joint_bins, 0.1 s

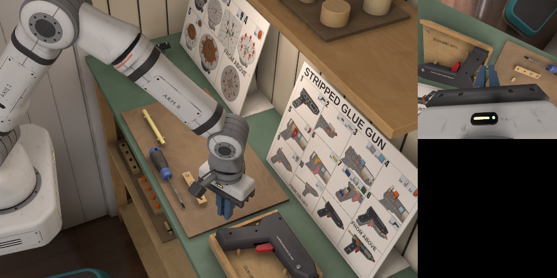R joints 27 29 104 0 46 -64, 525 -236 108, 0 0 -100, -59 80 1, 7. Torso joints 520. Base. Camera 290 -936 1035, 20 69 -69, 96 -27 0

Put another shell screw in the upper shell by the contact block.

130 130 125 128 128 126 1 128 128 128 128
